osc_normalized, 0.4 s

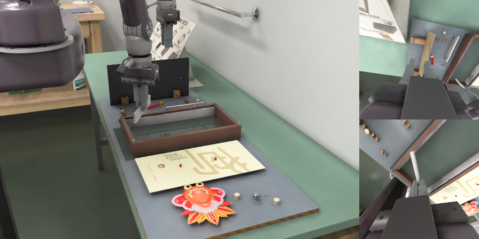R 303 97 117, 0 1 -100, 85 -53 -1, 5. L 476 399 219, 1 0 -100, 0 -100 0, 26. Base. Camera 100 -819 524, 30 85 -44, 94 -33 0

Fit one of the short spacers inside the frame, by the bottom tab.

[-0.007, -0.097, -0.075, 0.002, -0.005, 0.164, 1.00, 0.000, 0.000, 0.000, 0.000, 0.000, 0.000, 0.44, 0.000, 0.000, 0.000]
